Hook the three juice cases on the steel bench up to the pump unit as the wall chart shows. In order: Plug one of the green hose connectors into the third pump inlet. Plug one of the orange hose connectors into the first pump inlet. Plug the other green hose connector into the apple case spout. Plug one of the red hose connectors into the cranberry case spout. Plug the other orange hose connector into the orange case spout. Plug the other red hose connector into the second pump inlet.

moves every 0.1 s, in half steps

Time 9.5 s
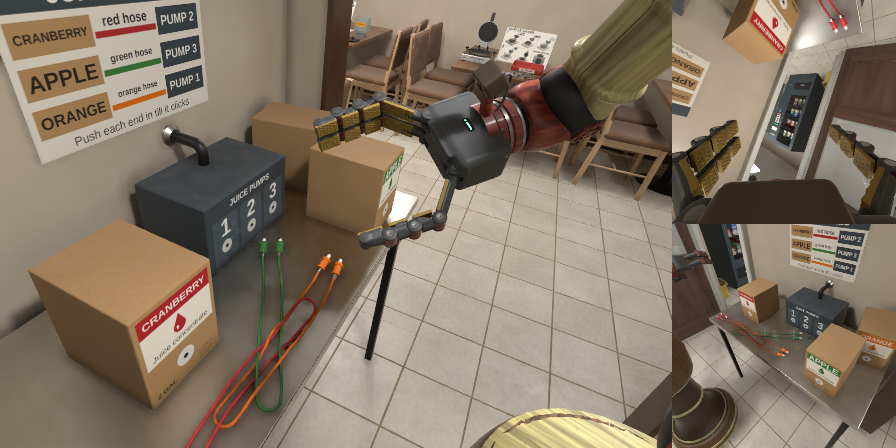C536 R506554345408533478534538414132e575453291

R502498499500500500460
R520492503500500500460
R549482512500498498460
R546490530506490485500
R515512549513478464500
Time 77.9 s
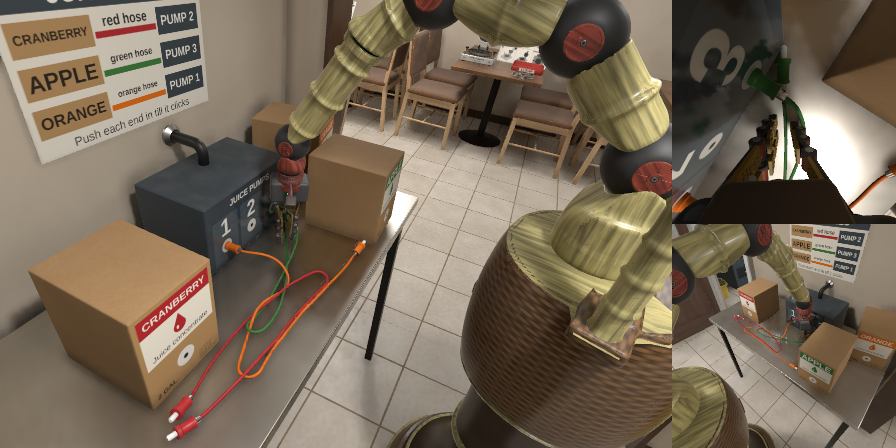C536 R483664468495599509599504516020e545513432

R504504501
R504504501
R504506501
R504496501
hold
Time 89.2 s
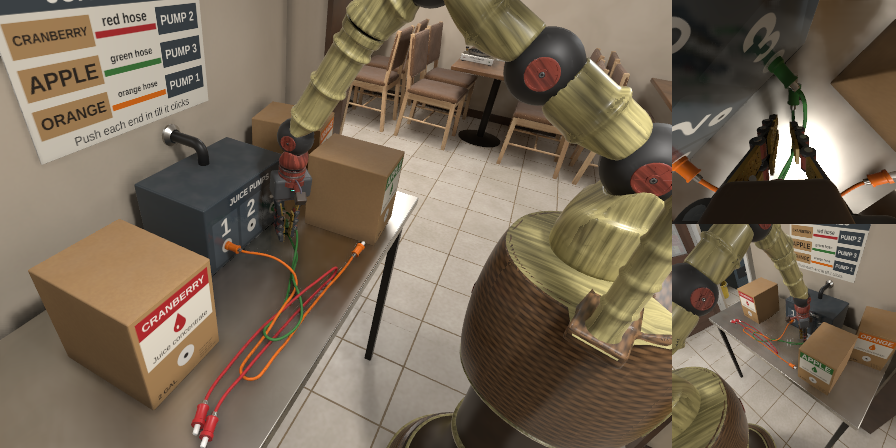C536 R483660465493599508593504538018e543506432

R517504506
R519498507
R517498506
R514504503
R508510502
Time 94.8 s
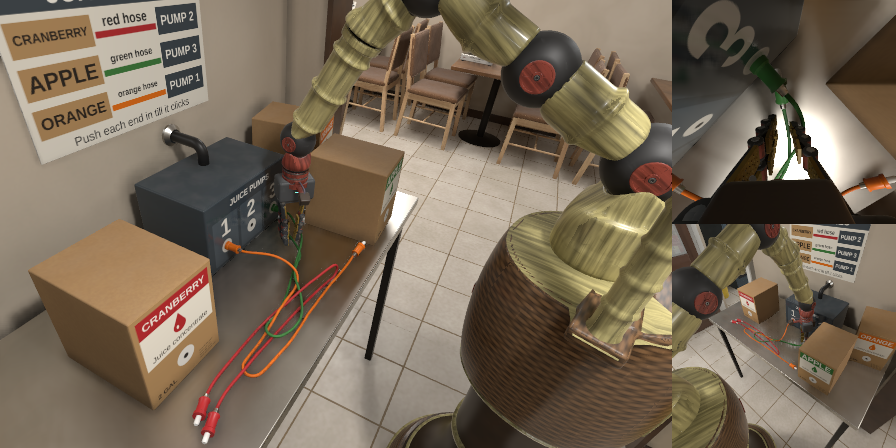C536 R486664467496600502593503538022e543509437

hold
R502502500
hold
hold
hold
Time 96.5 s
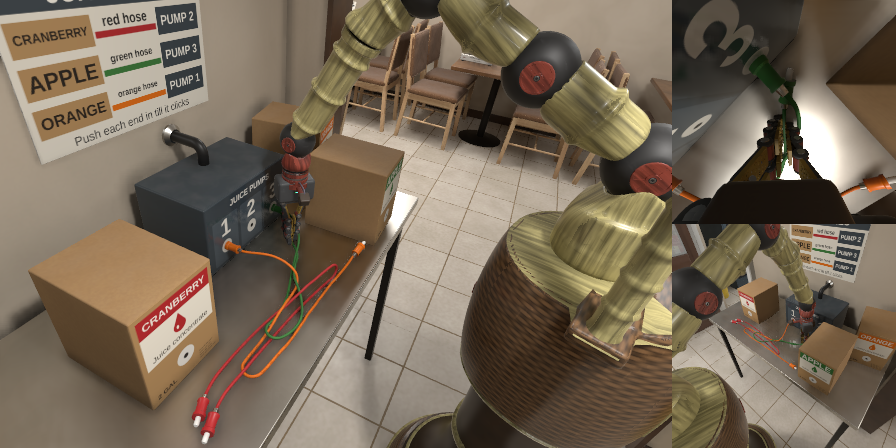C536 R486664467496600502593503538004e543510437

R501488486501502502500
R499478471503504503500
R496468456505508503500
R496462448508512502500
R502448455508522502500
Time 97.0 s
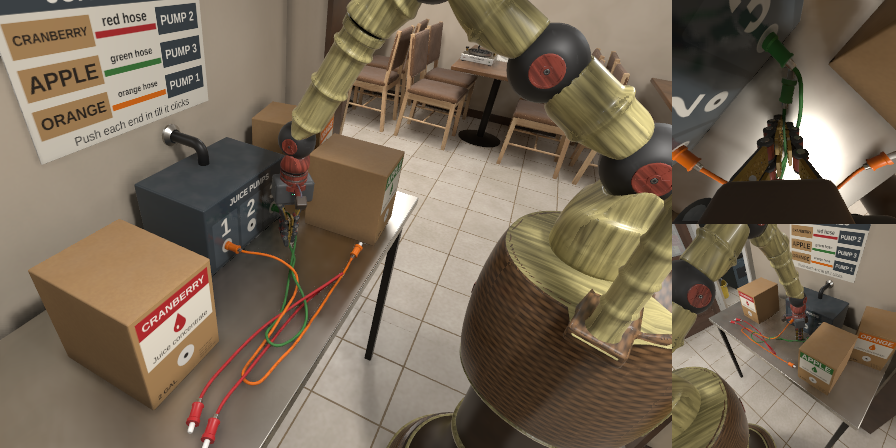C536 R485658458494600507595503531004e543503430

R509434469508530502500
R516428483508536502500
R526434488508540500500
R537454490508544500500
R547476491510548500500
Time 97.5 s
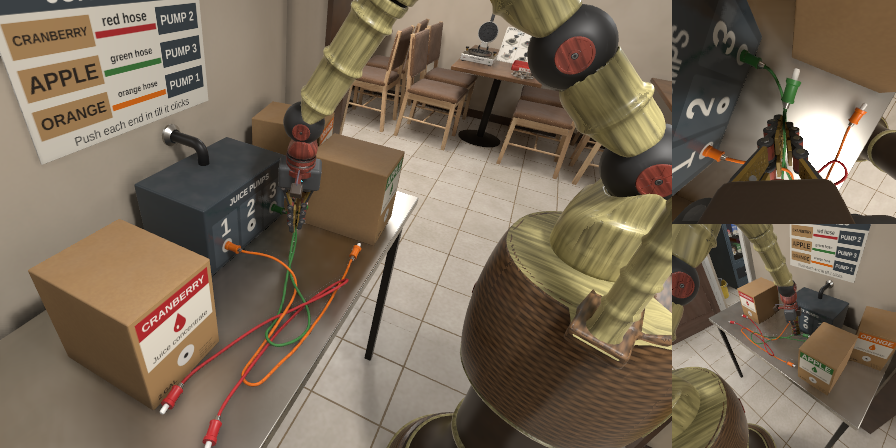C536 R491644453497599516600504496003e549490421

R556492491511550498500
R557498493511550498500
R549516499509548498500
R541536508507542497500
R525550516504532499500
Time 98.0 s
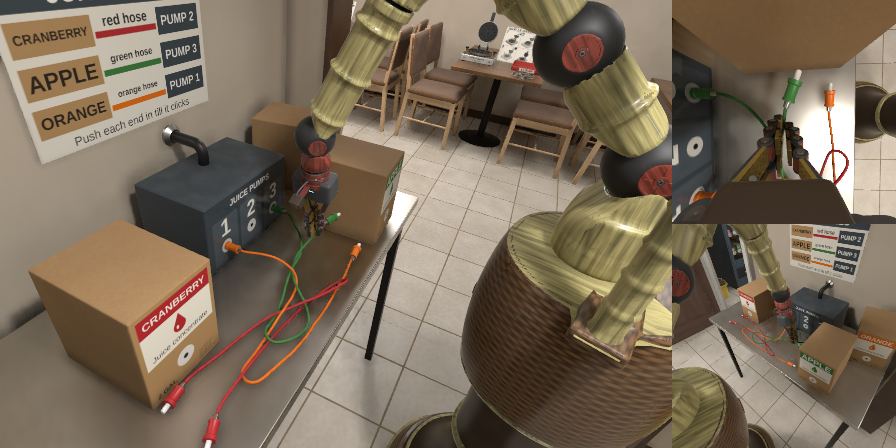C536 R503649453507597523589504456003e549490419

R516554518502522500500
R512550517500514500500
R511542515
R511532513
R510524511501500502500
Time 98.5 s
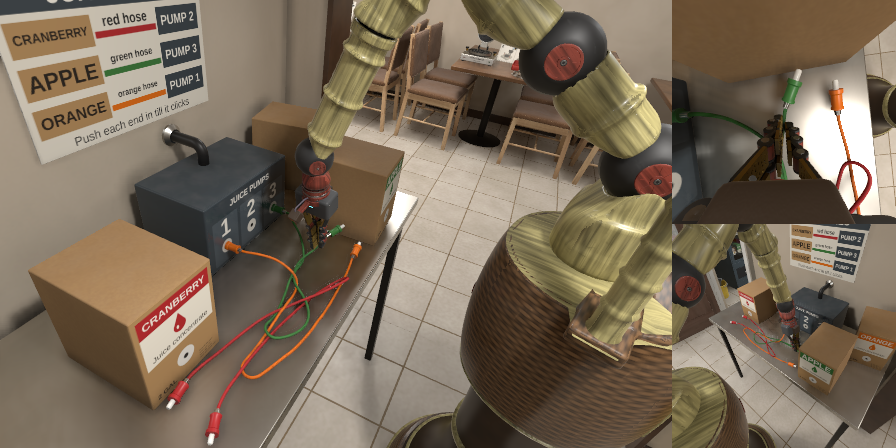C536 R505661458509597522585504448003e543500424

R509512506
R506504501
hold
hold
hold
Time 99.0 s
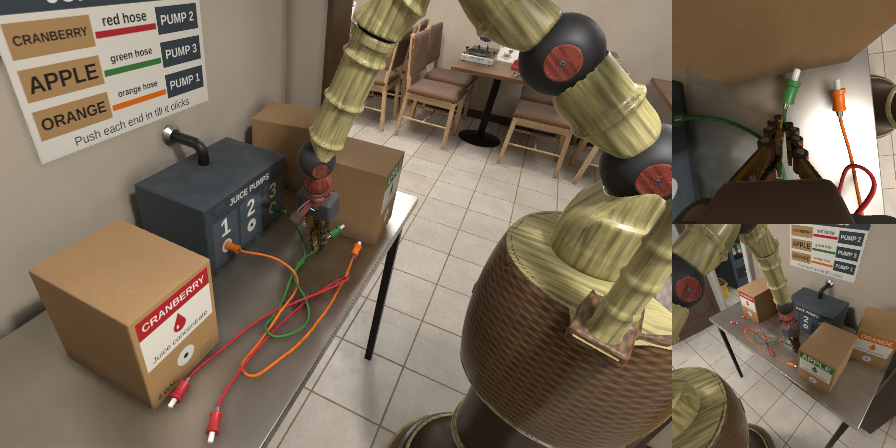C536 R506663458508597523585505448003e543501425

hold
hold
hold
hold
hold
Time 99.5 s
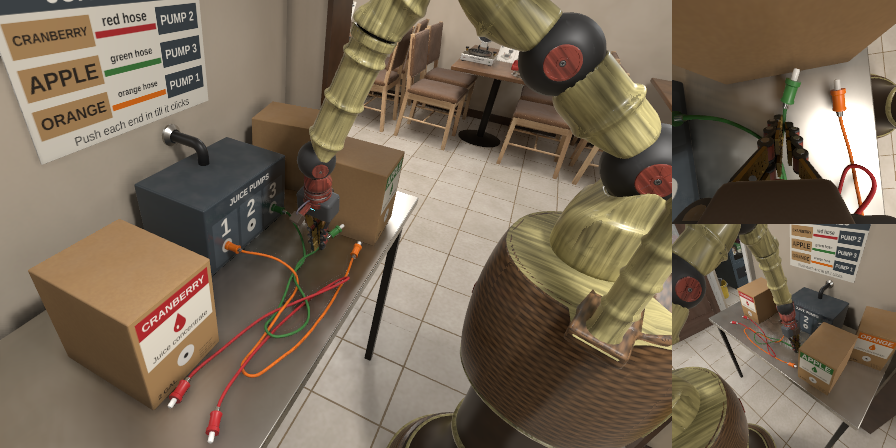C536 R506663458508597523585505448003e543501425

hold
R505498503495488503500
R508498508487476503500
R510500511485470505500
R508500508485470505500
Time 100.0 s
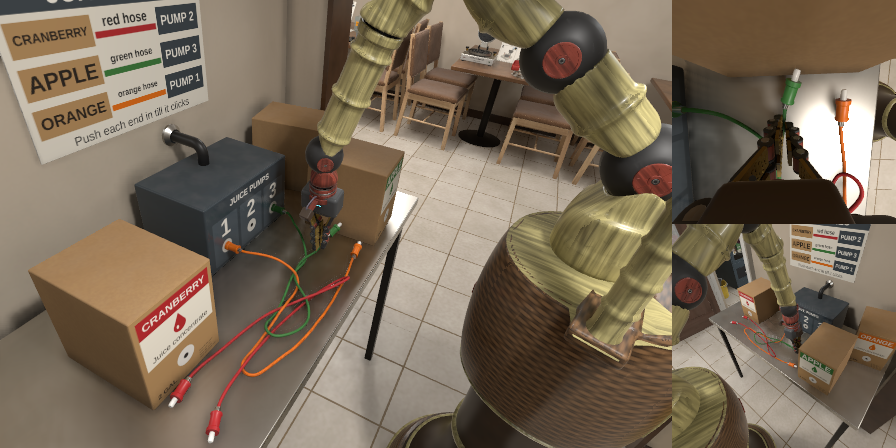C536 R507663460502599515593504463003e545500429

R507500504491480502500
hold
hold
R502496500
hold
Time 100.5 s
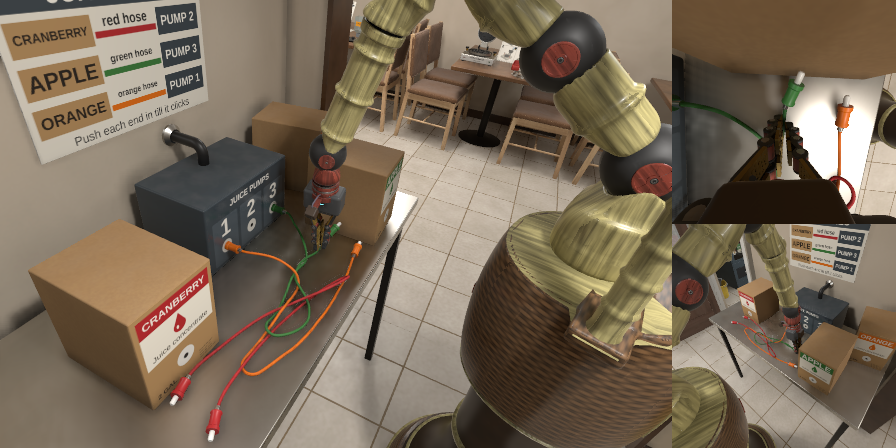C536 R507663460501599513595503468003e546500431

R504496501500500502515
hold
R504498501500500500500
hold
hold
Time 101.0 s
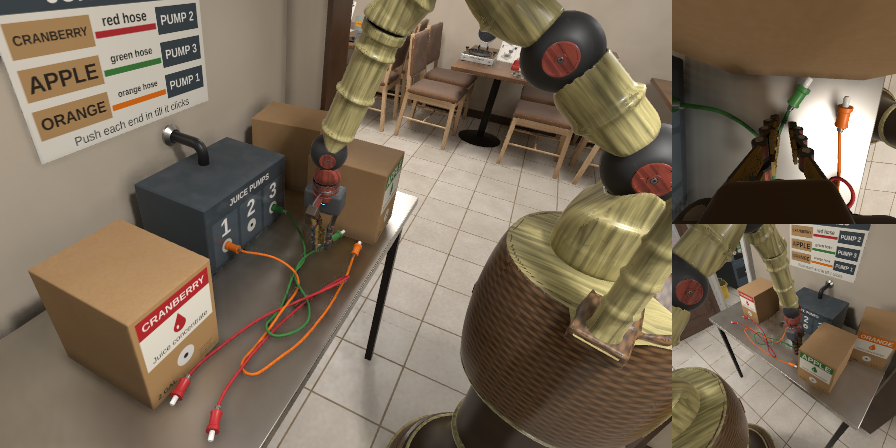C536 R507663460501599513595503468018e547500431

hold
hold
hold
hold
hold
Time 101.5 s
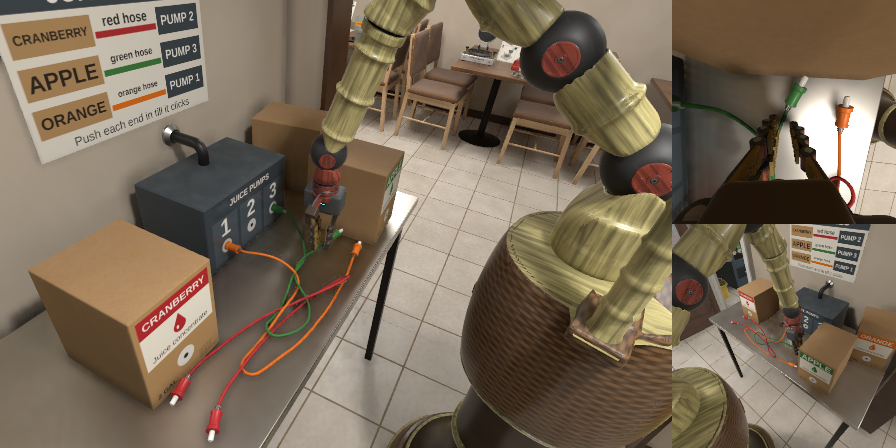C536 R507663460501599513595504468018e547500431

R502496499500500500518
hold
hold
hold
hold
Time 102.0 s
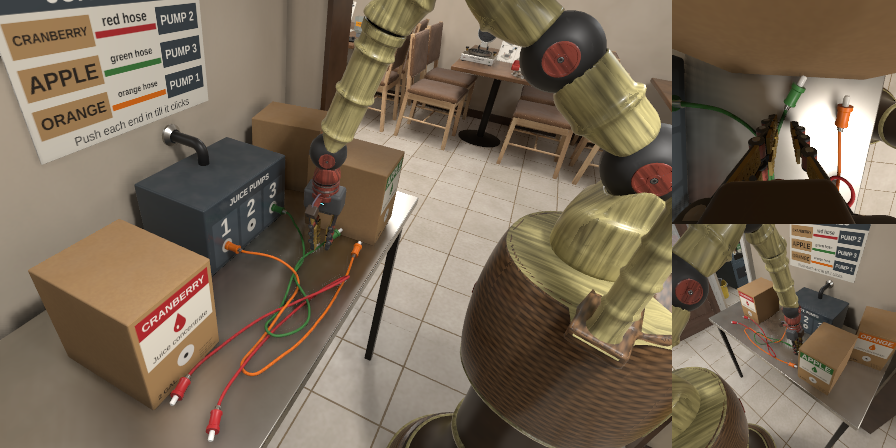C536 R507663460501599513595503468020e547499431

hold
hold
hold
R505496503502504499500
R508496508509514496500
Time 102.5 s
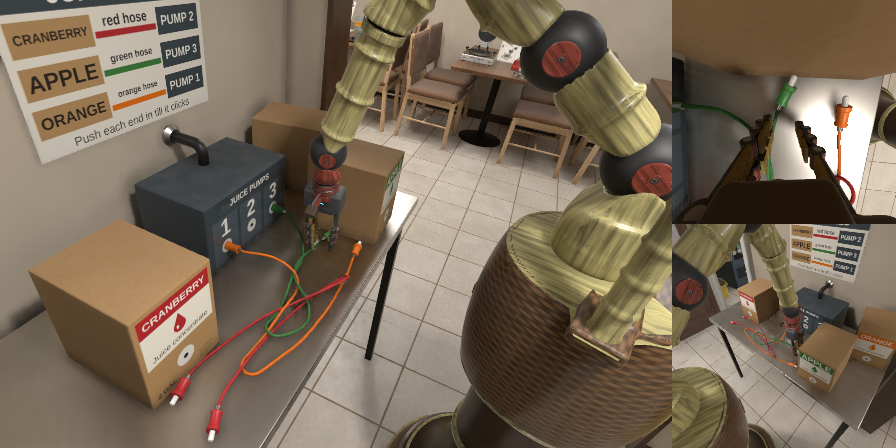C536 R507663460502599514594503466036e547499431

R513496513516524494500
R515494516518526494500
R515494516520526492500
R515494516520526492500
R513494515520528492500
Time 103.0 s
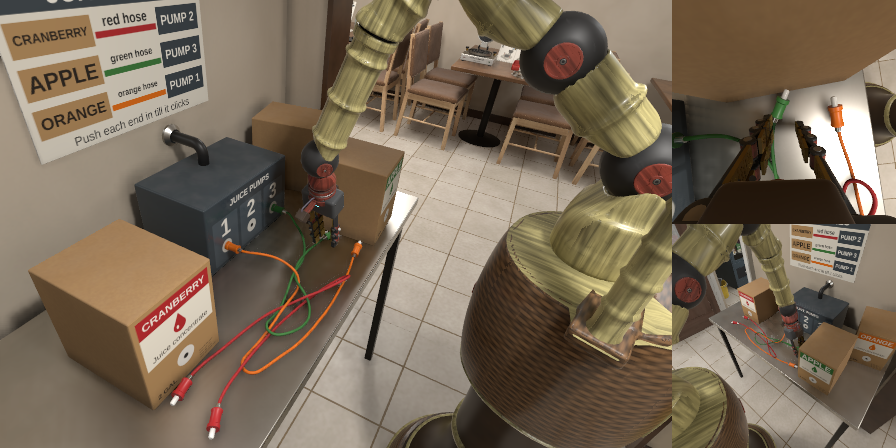C536 R510662464513595528583505445036e544501427

R515494516518528494500
R515496514518526494500
R515498514518526492500
R512496511516522494500
R509496506509512496500
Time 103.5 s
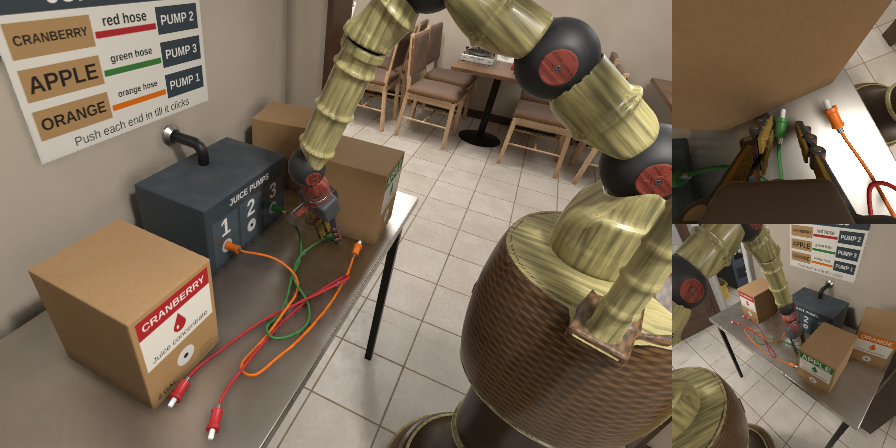C536 R513662468526589537569510429036e540506425

hold
hold
hold
hold
hold
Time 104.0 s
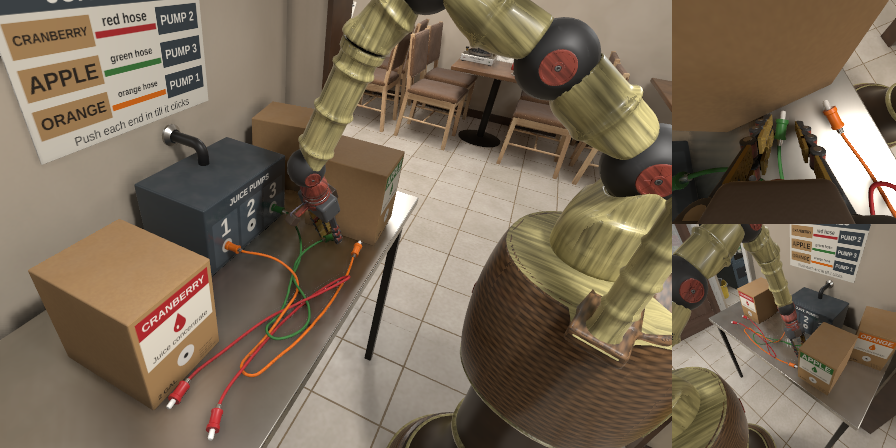C536 R513662468526589538569510428036e539507424

R502498500500500502500
R500498500494502507500
R499498498487502509500
R497498497483502512500
R497500497483502512500
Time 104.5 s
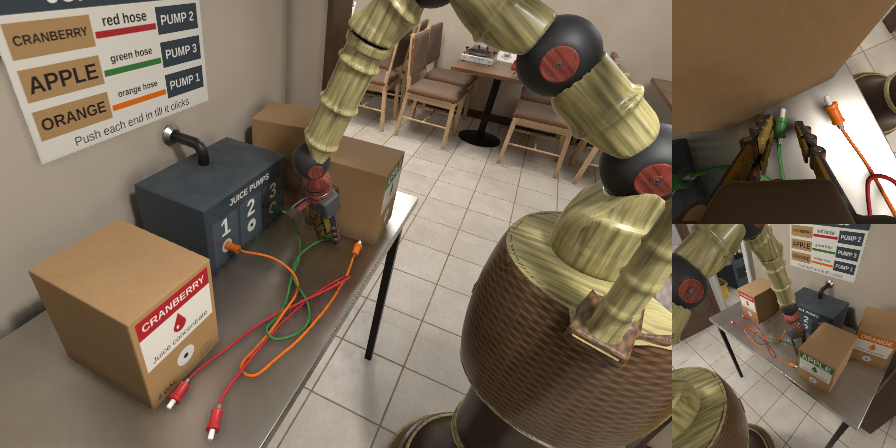C536 R512662468520594529568508427036e542505427

R497500497483502512500
R497498497483502512500
hold
R502496500497502503500
R502498499
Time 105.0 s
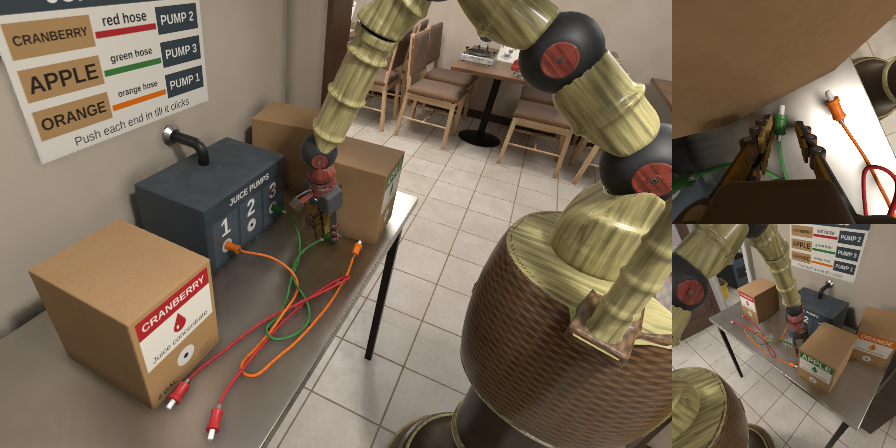C536 R511662467514597520566506425036e545502431

hold
hold
hold
R504500501
R504502501
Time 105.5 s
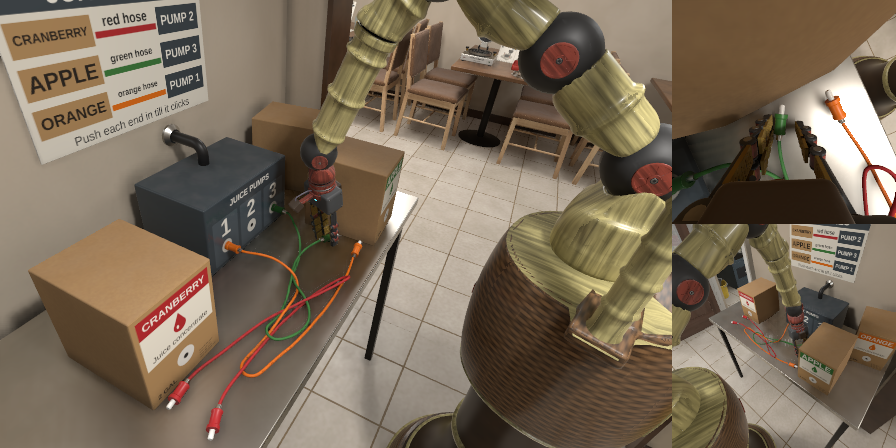C536 R511663467514597520566506425036e545503431

R504504501
R504502501
R506502501
R504502501
hold
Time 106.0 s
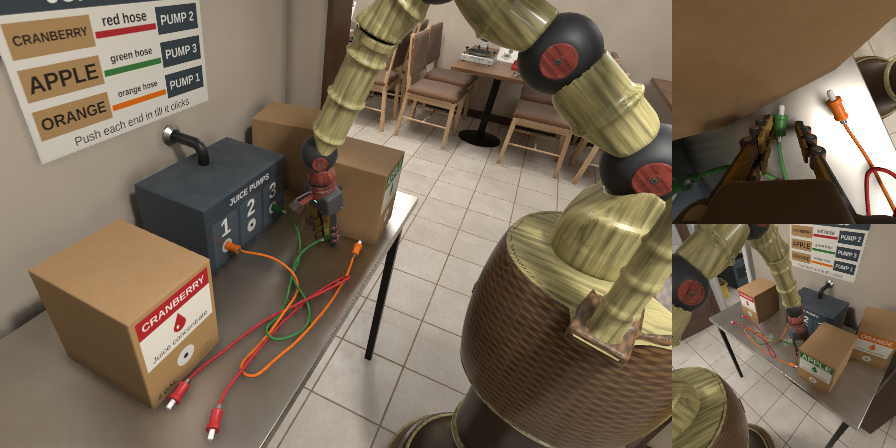C536 R511664468514597520566506425036e544504432

R502496500
R504496499
hold
R504498499
hold
hold
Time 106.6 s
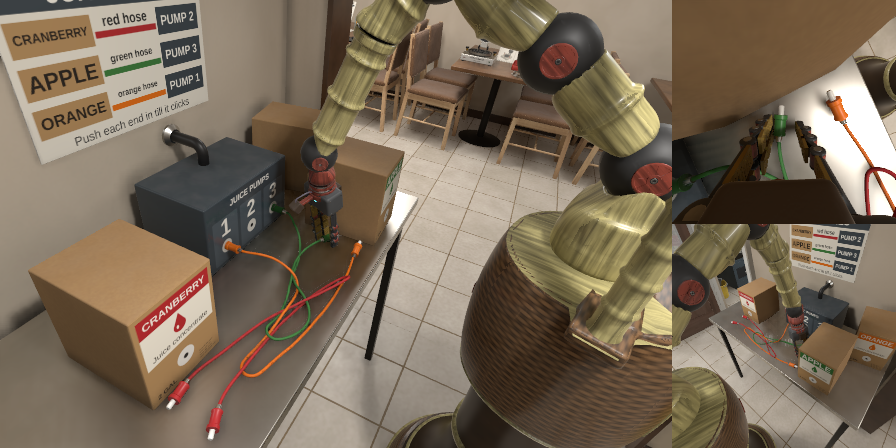C536 R511664467514597520566506425036e545504432

R504498499500500500464
R502498499
R501498496
hold
hold
hold
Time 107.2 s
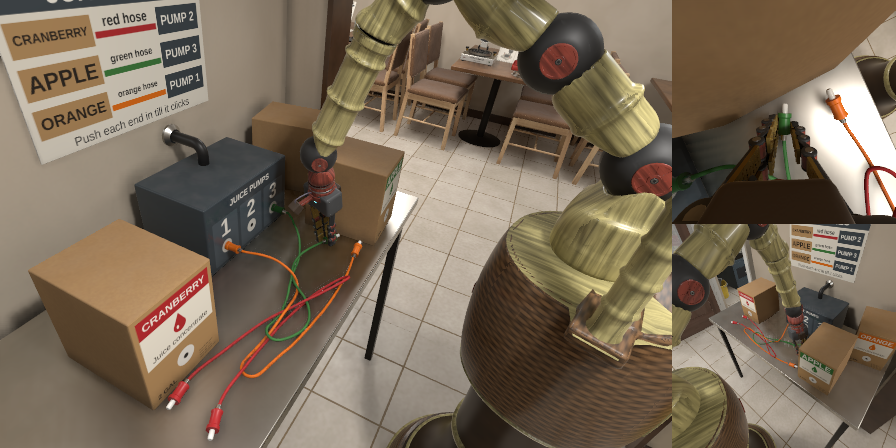C536 R511664467514597521566506425020e544504431

hold
hold
hold
hold
R499470494
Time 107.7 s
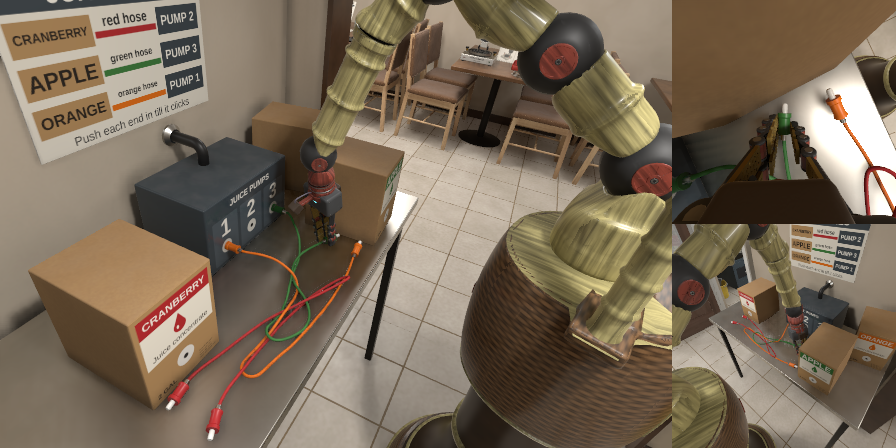C536 R511664467514597520566506425019e544504431

R501444486500496502500
R517428471496480507500
R544432455495466511500
R560434446492454515500
R570438447490448514500
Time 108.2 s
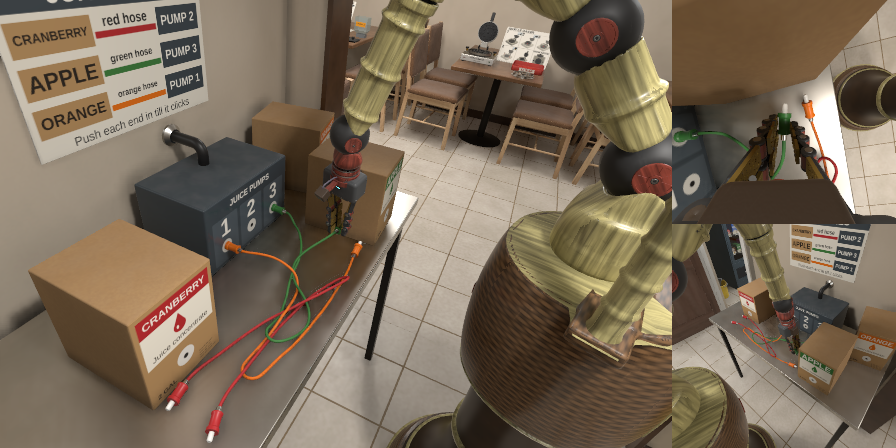C536 R519647457500598519583511445019e556485425

R578448457491442510500
R587458469493440504500
R594472485498436500500
R597482500503436497500
R599492509505436495500
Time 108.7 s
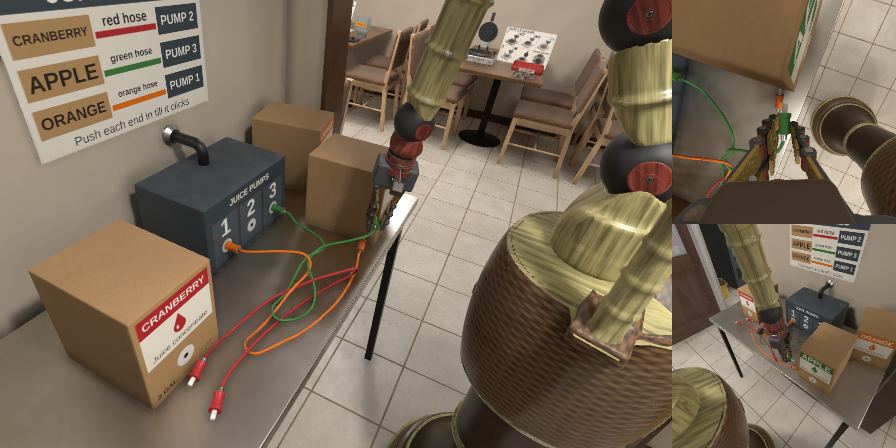C536 R542638452488598514599512498019e576471424

R592496518506436493500
R577502529506434493500
R564510540504434493500
R552516551504436493500
R546520556504436493500
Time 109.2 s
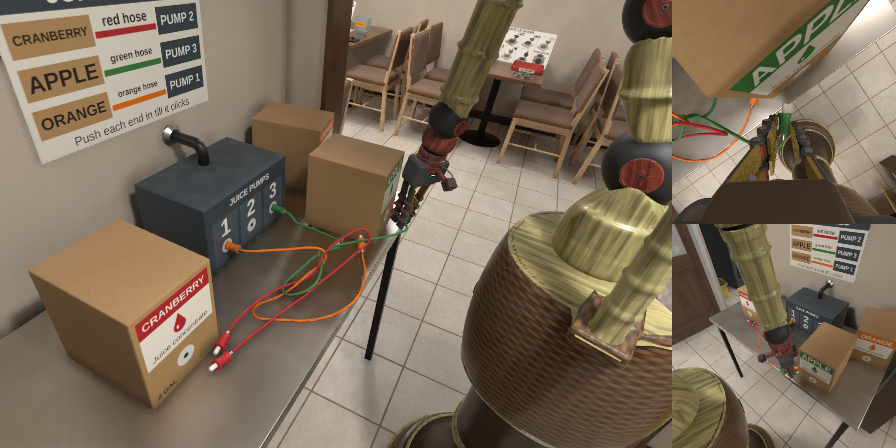C536 R558640461486598510586507550019e588471434

R546522558504436499500
R548522557503438503500e537530560
R549522553502442509500
R543524545498450510500
R526528539498462508500
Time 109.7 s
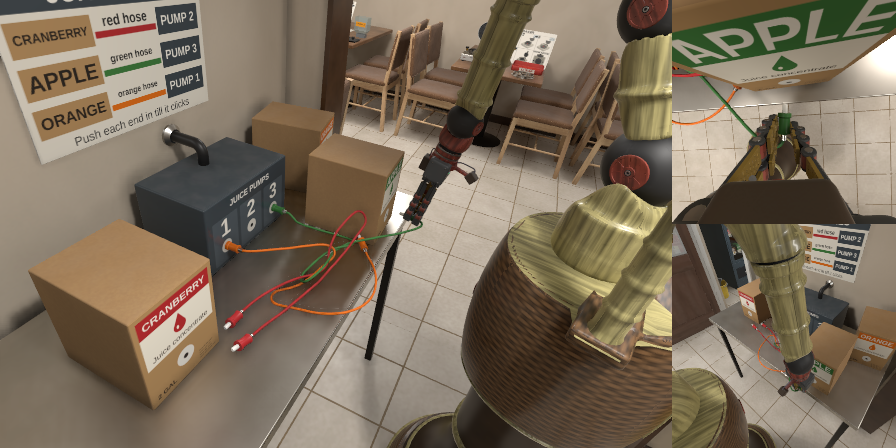C536 R569646475478597502548509587019e598478450

R507530532499474506500
R489528520500486502500
R483522510
R487512503
hold
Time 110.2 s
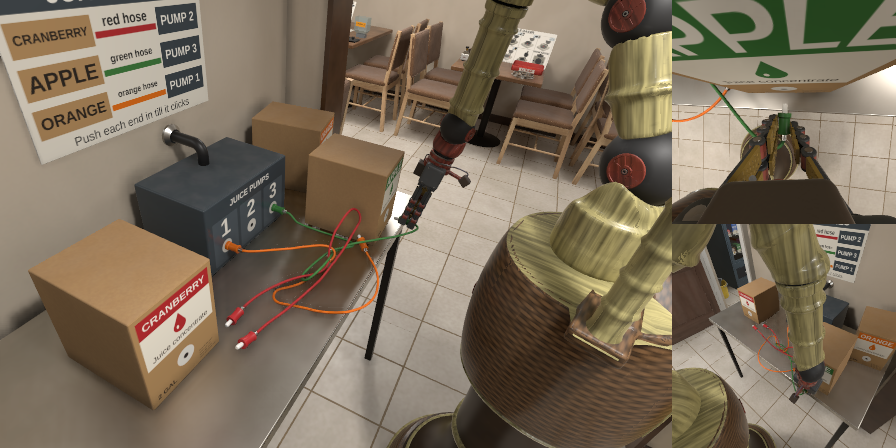C536 R567653481476597498536511592019e597485458

hold
hold
hold
R498498500
R494498501
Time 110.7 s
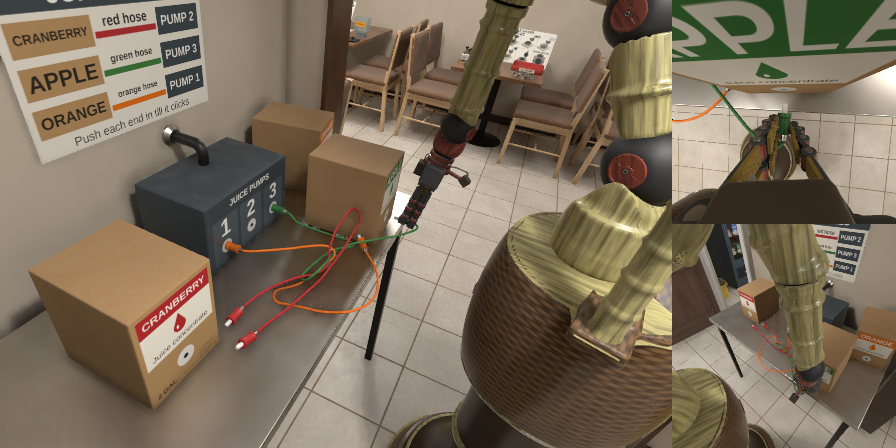C536 R567653481476597498537511592019e597485458

R492498500
R491498502
R491496502
R493496503
R493496503
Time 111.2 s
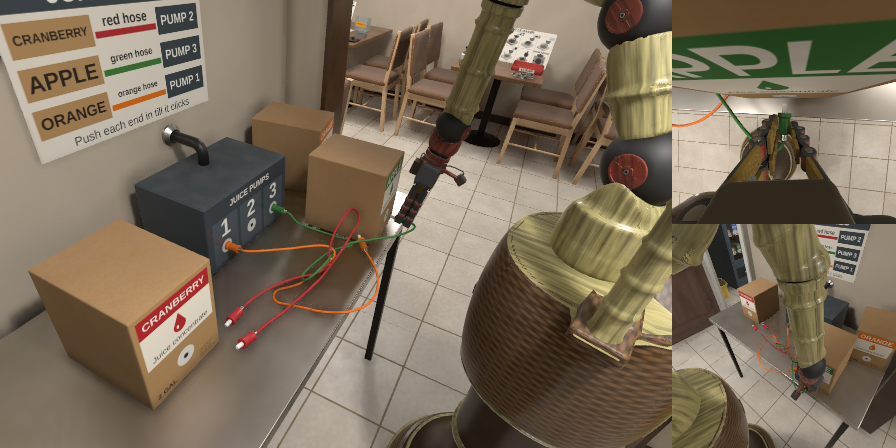C536 R565653482476597498537511592019e595485458

R493498503
R491498502
R491498502501500502500
R491496502
R494496501
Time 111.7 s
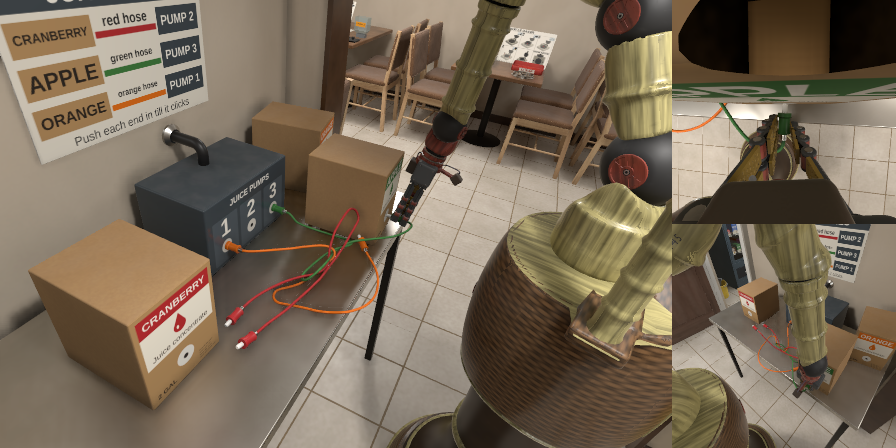C536 R562653483475597499537511592019e594486458

R493496503500500500500
R491498502
R491498504
R490498506
R488498505
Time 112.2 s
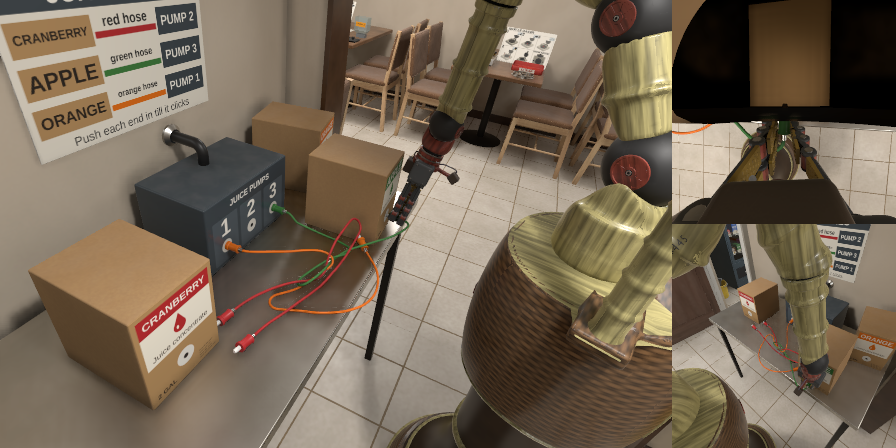C536 R560653483475597498537511592019e592486458

hold
R495498503
hold
hold
R493498504
R490498508
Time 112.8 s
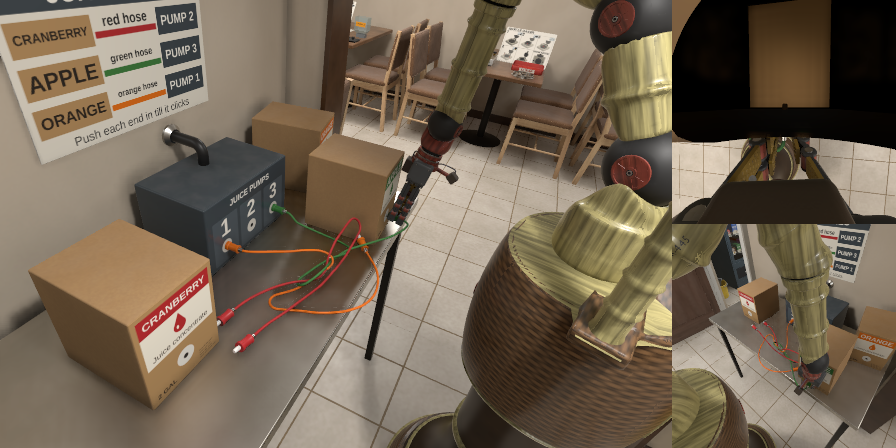C536 R560653483475597498537511592019e591486459

R486496509
R484496508
R481496510
R479496511
R479496511
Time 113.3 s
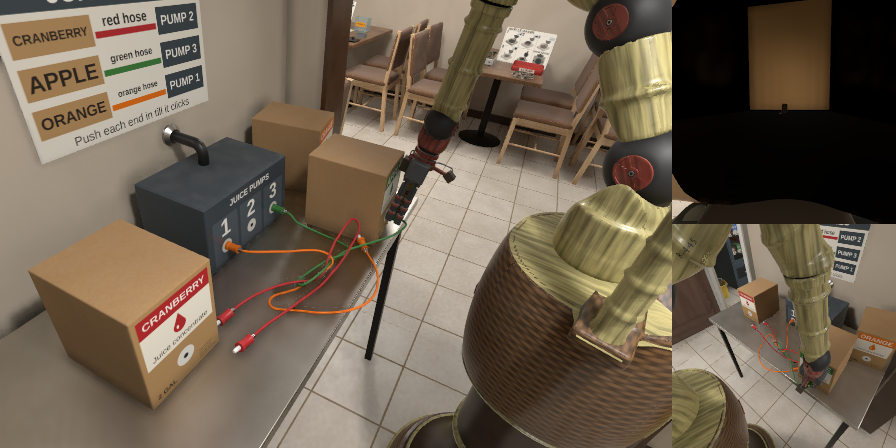C536 R559653484476597498537511592019e590486459

hold
R481494510
R483494510
R488494507
R495496503
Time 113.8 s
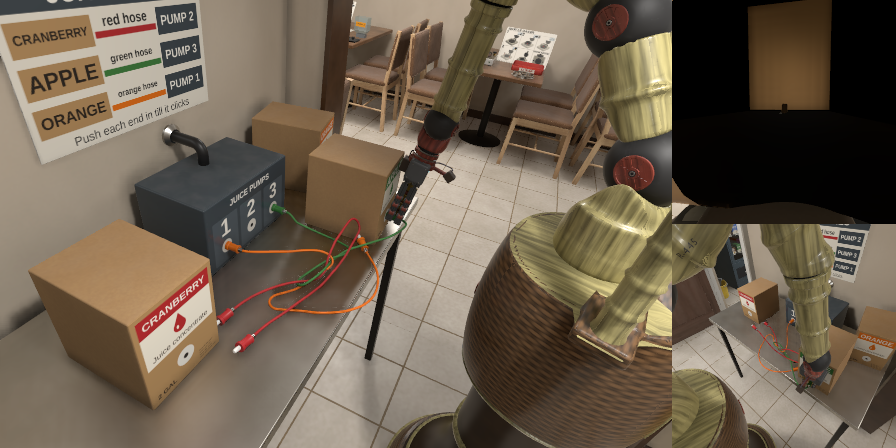C536 R559653484476597498537511592019e590487459

R500496502
R504496499
hold
hold
hold
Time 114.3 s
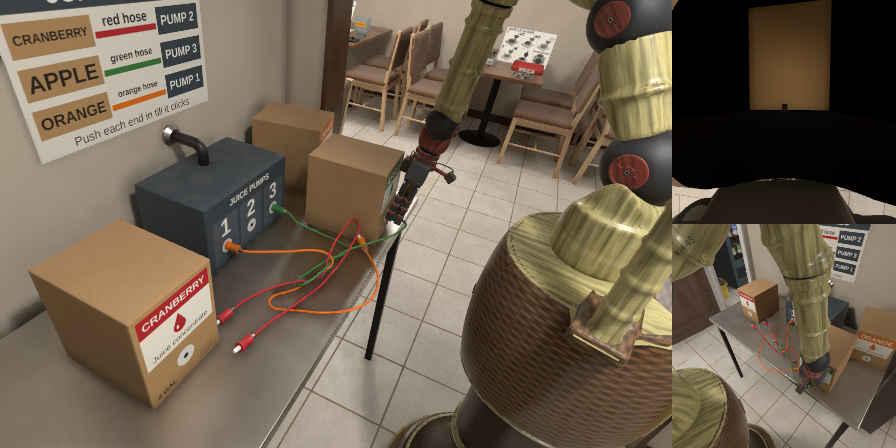C536 R559653484475597498537511592019e591486459

hold
hold
R505496497
R507496497
hold
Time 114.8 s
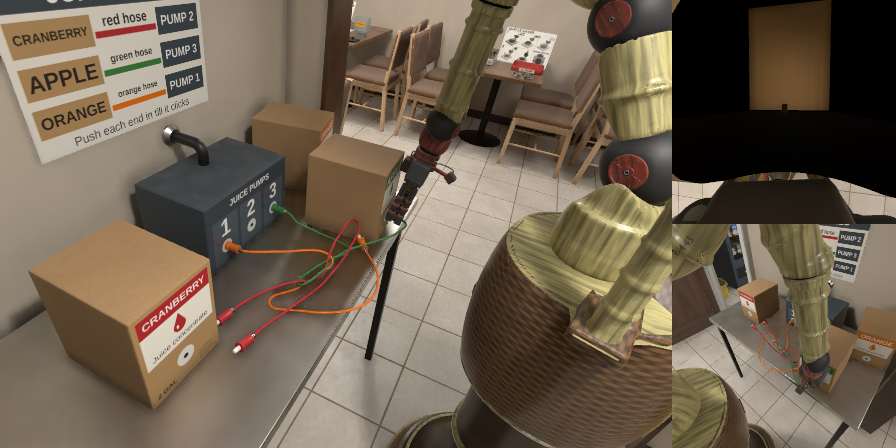C536 R559653484475597499537511592019e591486459

hold
R503498497
hold
hold
hold
R500498498
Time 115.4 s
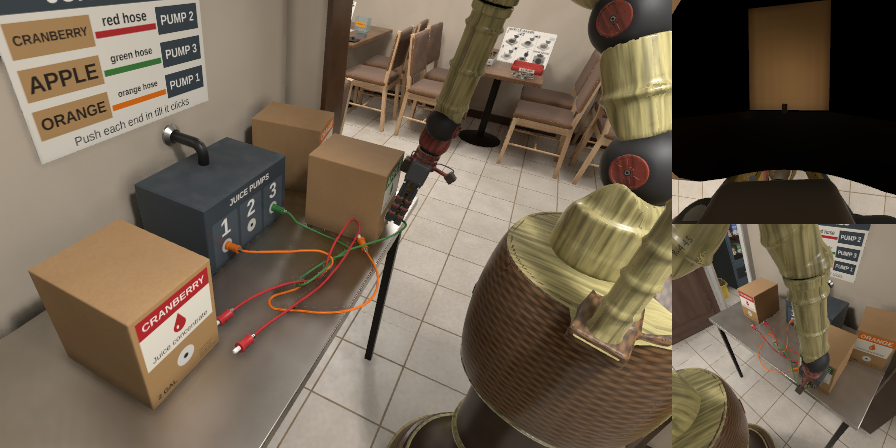C536 R559653484475597499537511592019e591486458

hold
hold
hold
R502498499500500500514
hold
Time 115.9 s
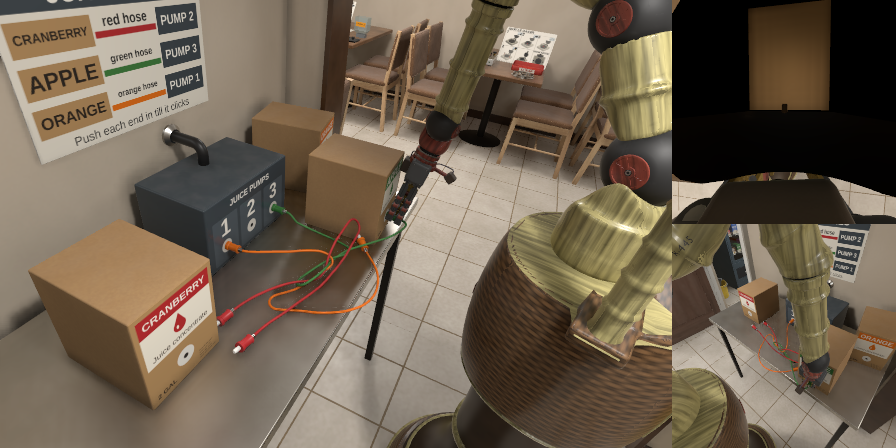C536 R559653484475597499537511592019e591486459

hold
hold
hold
hold
R501498496
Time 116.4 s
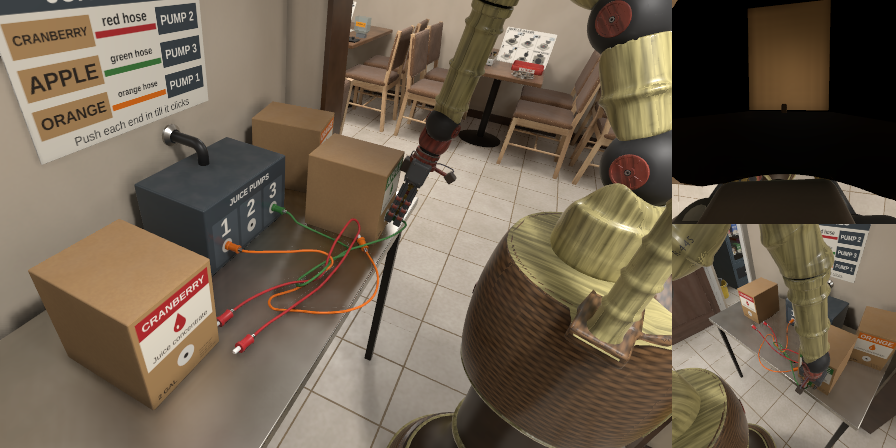C536 R559653484475597499537511592033e591486459

hold
R503492497
R513464497
R520436492502498500500
R516420467510494500500
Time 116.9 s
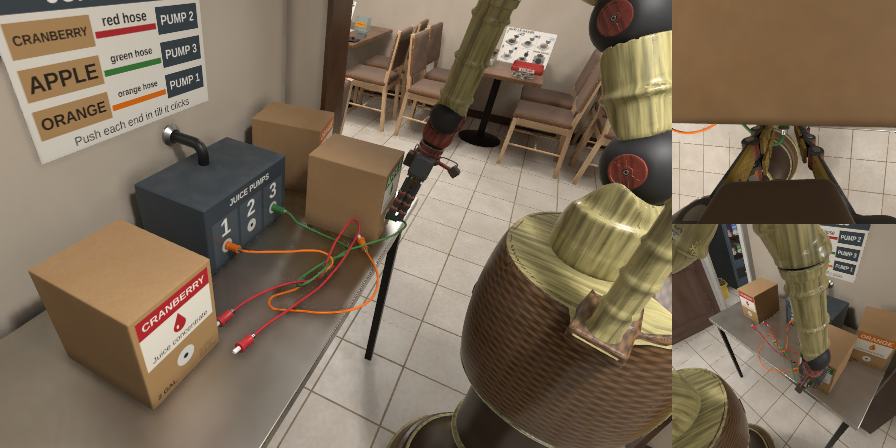C536 R561647484475597499537510592033e594480455

R506424442519488498500
R495440433521486499500
R489458436519486498500e507468419
R489468442516486500500
R489470444516486500500
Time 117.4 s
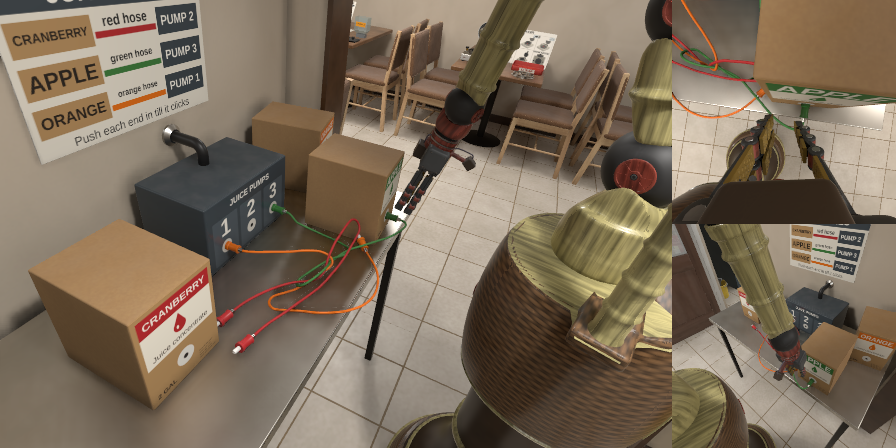C536 R559632468475596513526494596033e600468430

R484468439516484500500
R480468427516480500500
R465472422515476499500
R446480415511472496500
R429490411506470493500e466492469
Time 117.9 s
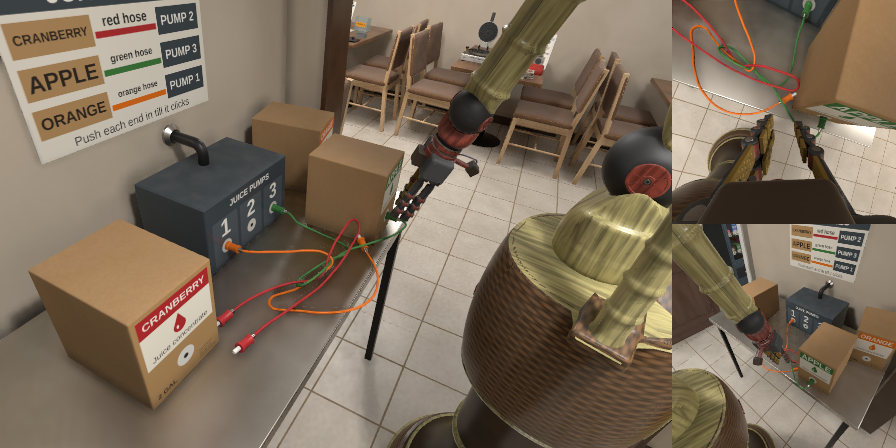C536 R551625449473594523507479597033e608467406

R420496413502470490500
R418498415500468490500
R420500413500468492500
R420498411502468492500
R420498411502468492500
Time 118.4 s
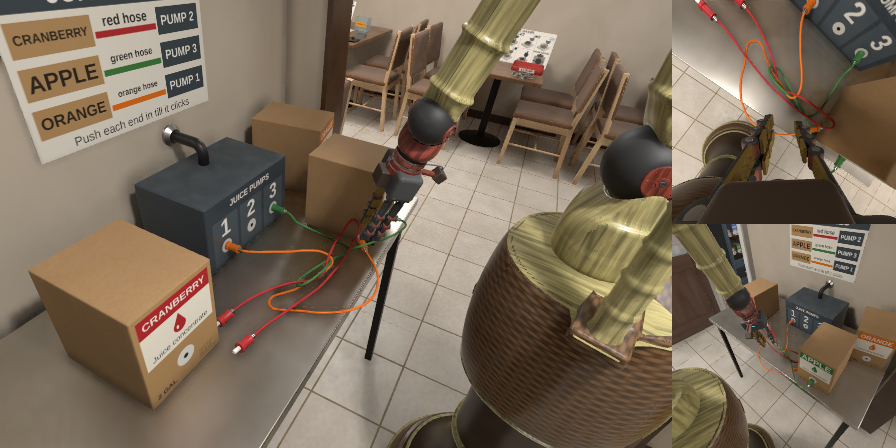C536 R529625425476595519478476594033e590465400

R418500415502468492500
R415508418499468494500
R424512432495470497500
R445516456490476500500
R459516474489482502500
